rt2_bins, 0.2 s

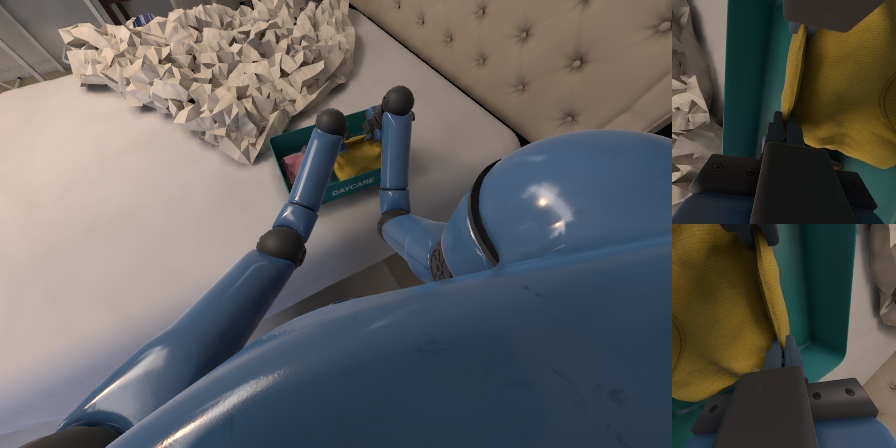R 613 -424 87, 52 -5 -85, 85 -6 52, 7. L 624 -299 87, 51 -30 -80, -83 6 -55, 7. Base. Camera 88 -30 631, 42 -21 -88, -45 -89 0

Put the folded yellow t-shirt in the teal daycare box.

0 136 127 122 129 130 128 238 136 127 123 127 129 128 237 128 128 128
